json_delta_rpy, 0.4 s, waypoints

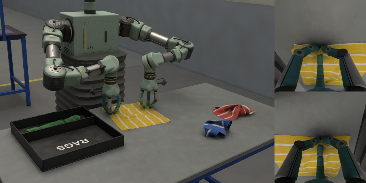R 353 -67 16, 1 1 -100, -77 64 0, 12, tips 0 -11 147, 12 7 146, -15 9 147. L 384 141 16, 0 0 -100, 93 36 0, 15, tips 0 13 146, 12 -7 146, -17 -10 147. Base. Camera 1593 -843 655, -75 57 -34, 59 81 4

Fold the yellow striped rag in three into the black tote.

{"right": {"position": {"x": -0.9, "y": -1.4, "z": -2.9}, "rotation": {"roll": -0.3, "pitch": 0.3, "yaw": -0.1}, "grip": 0.02, "thumb": {"thumb_x": 0.0, "thumb_y": 7.7, "thumb_z": 0.0}, "index": {"index_x": -5.3, "index_y": -3.3, "index_z": -0.1}, "middle": {"middle_x": -0.2, "middle_y": -0.3, "middle_z": -0.9}}, "left": {"position": {"x": -0.4, "y": 1.3, "z": -3.0}, "rotation": {"roll": 0.3, "pitch": 0.2, "yaw": 0.1}, "grip": 0.04, "thumb": {"thumb_x": 0.0, "thumb_y": -7.5, "thumb_z": 0.0}, "index": {"index_x": -6.0, "index_y": 3.0, "index_z": 0.0}, "middle": {"middle_x": 0.2, "middle_y": 0.5, "middle_z": -0.3}}, "base": {"forward": 0.0, "left": 0.2, "turn_left": 0.0}}
